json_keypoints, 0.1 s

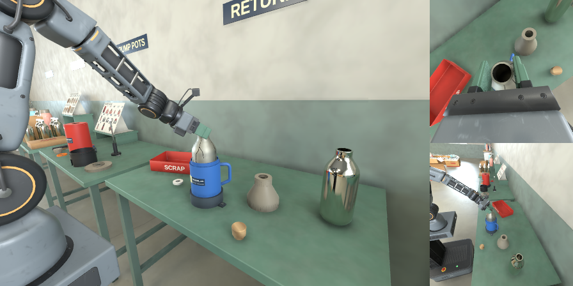R 549 -71 263, 67 -48 -56, -58 -81 0, 42. Camera 21 -468 399, 80 54 -26, 55 -84 -4
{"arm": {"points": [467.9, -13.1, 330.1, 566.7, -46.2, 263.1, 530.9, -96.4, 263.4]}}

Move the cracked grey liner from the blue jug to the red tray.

{"arm": {"points": [466.8, -12.4, 375.1, 564.6, -47.4, 308.6, 531.5, -93.7, 308.7]}}
